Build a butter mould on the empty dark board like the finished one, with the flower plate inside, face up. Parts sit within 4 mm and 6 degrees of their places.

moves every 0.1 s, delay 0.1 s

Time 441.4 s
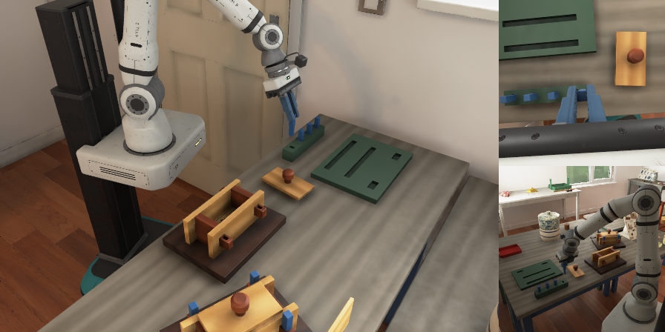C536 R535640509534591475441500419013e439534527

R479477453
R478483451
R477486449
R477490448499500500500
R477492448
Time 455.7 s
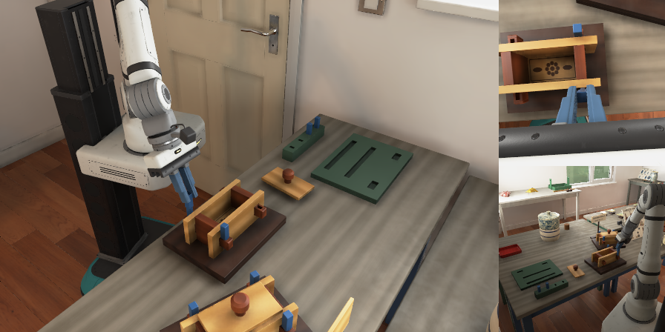C536 R472646425531592477441500420013e431535508

R500516500
R500515500
R500511500
R500508500
hold
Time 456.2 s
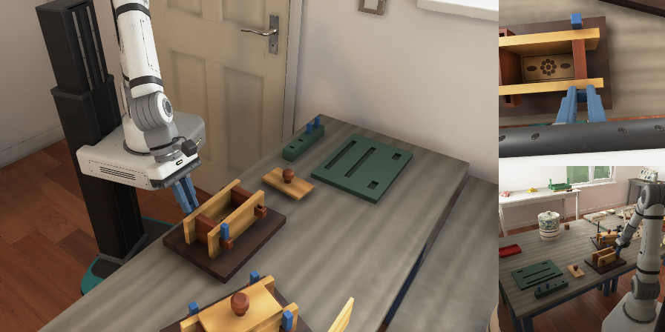C536 R472653425531592477441500420013e432536504

hold
hold
R500500500500500500513
hold
hold
hold
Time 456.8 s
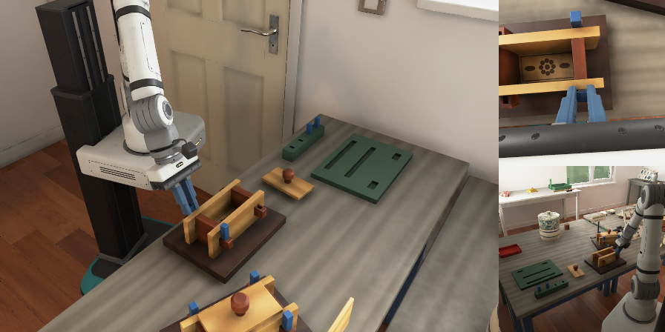C536 R472654425531592477441500420018e433536503

hold
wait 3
R498493502
R496486504
R493476507
R494470511500500500505
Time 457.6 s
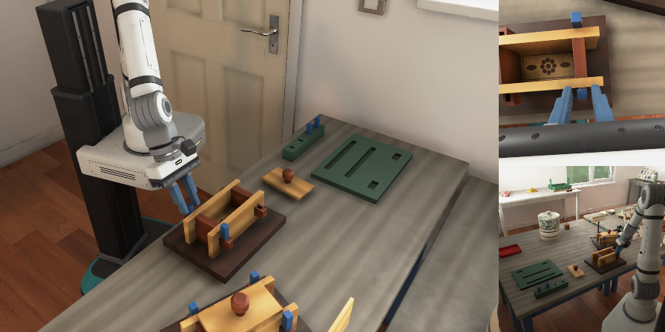C536 R472652425531592477441500420026e432535505

R501468519
R510471528
R521477537
R528483542500500499500
R534489544
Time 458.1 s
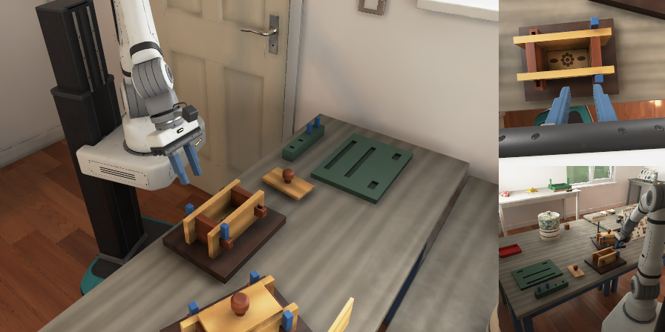C536 R474638436531592477440500420031e427533523

R536494544
R537499544
R537502544500499499500
R537505544
R537506544
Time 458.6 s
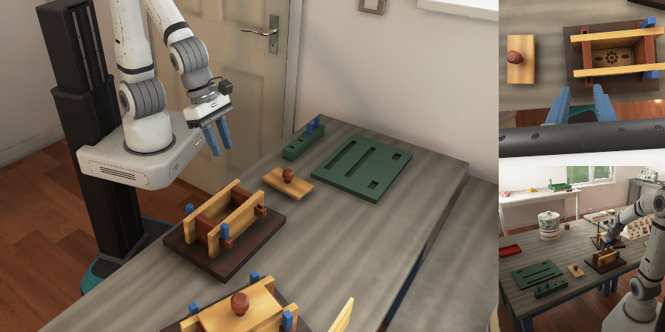C536 R491635459531592476441499420031e420533533

R537506545
R536506546
R536506546500499499500
R535506546
R535506547
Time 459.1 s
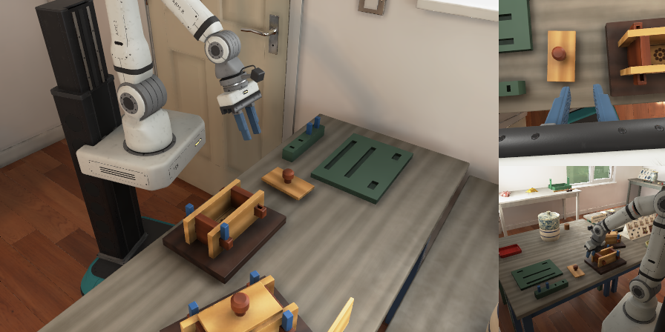C536 R509638481532592476441499419031e420533530

R535507547501500499500
R535507547
R535507547
R534507547500499499500
R535509547
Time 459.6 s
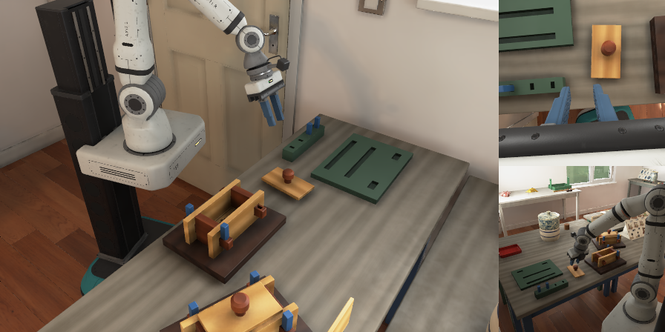C536 R525640505533591476441500419031e430533527

R535511546
R535513545
R534516542
R531518538
R525521529
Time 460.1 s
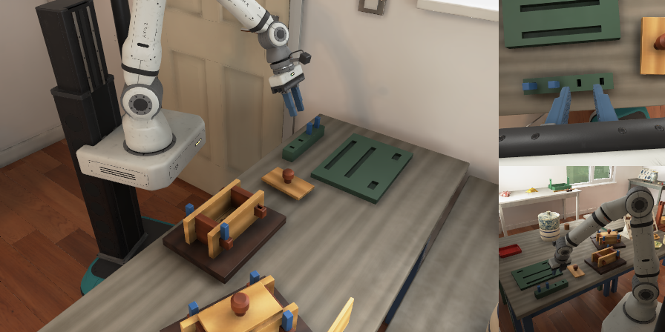C536 R542646528533591475441500419031e449536531

R518521518500500499500
R510517508
R505511503
hold
hold
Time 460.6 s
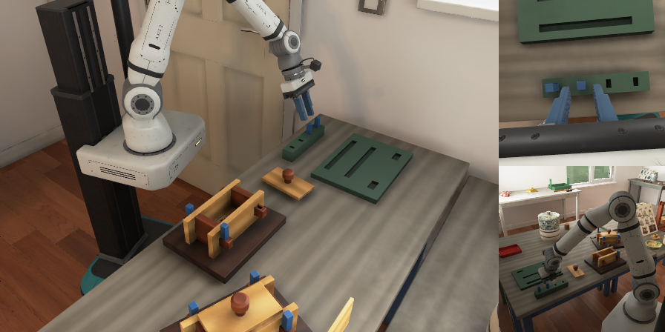C536 R550655536534591475441500419031e462540536

hold
R501504498
R503509497500500500495
R505515496
R506517495
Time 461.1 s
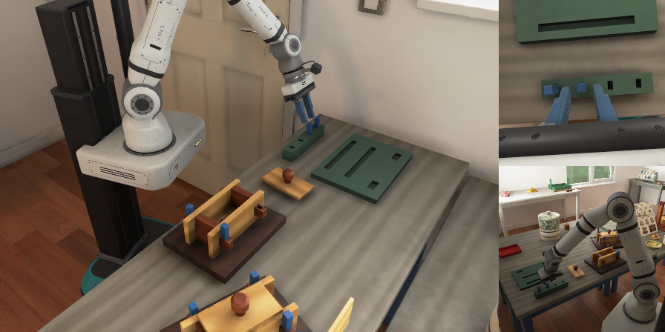C536 R551658536534591475441500419028e463541536

R505513496
R503508498
hold
R500501500
hold
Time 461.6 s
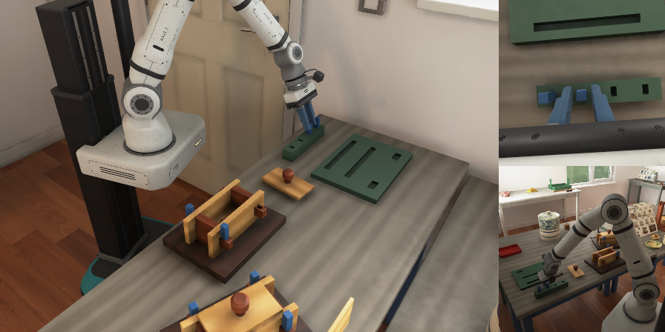C536 R553662534534591475441500419026e468543536

R500500500500500500474
hold
hold
hold
hold
hold
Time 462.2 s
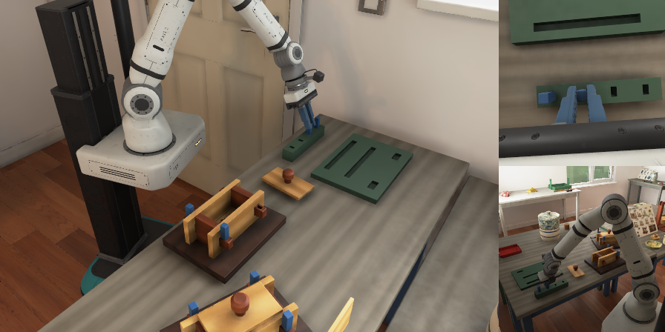C536 R553662535534591475441500419013e468543536

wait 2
R500493500
R500484500
R500470499
R499461498
R497455492
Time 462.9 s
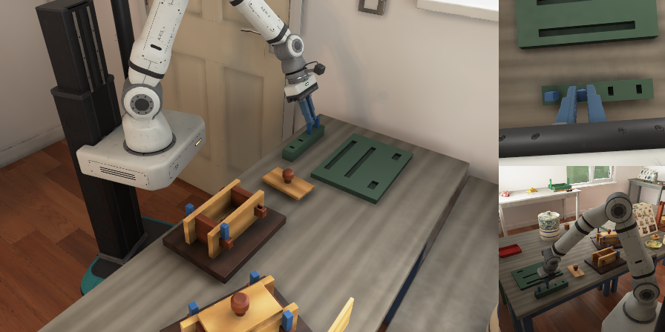C536 R553654534534591476441500419013e464541535

R493456485
R488461472
R483468462
R480475453
R478481450
